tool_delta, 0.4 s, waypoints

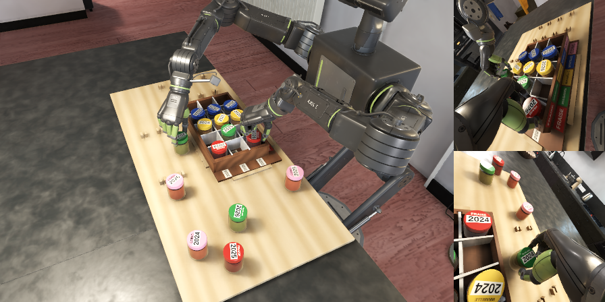R -142 683 755, 0 100 0, -35 0 -94, 30, tips 15 16 124, 15 77 125, 6 44 74, -10 40 66, -21 39 60. L 84 675 752, 0 100 0, 93 0 -36, 27, tips 15 -18 124, 15 -74 125, 7 -45 63, -10 -43 56, -22 -41 51. Base. Camera 759, 0 70 71, 100 0 0

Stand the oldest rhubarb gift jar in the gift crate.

R500500500501500501483t500506500i500493500m500500499r500500499l500500500 L500501500499500499511t500507500i500491500m500502506r500502504l500501503 B500500500
